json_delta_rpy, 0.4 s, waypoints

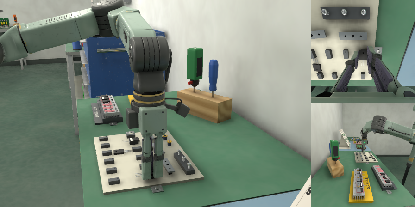R 617 -342 792, 0 0 -100, 4 -100 0, 19. Base. Camera 499 -941 1130, 20 93 -30, 98 -22 -1

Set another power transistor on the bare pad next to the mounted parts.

{"arm": {"position": {"x": -3.9, "y": 34.5, "z": 46.6}, "rotation": {"roll": 0.3, "pitch": 0.1, "yaw": 0.1}, "grip": 0.10}, "base": {"forward": -0.5, "left": 0.1, "turn_left": 0.0}}
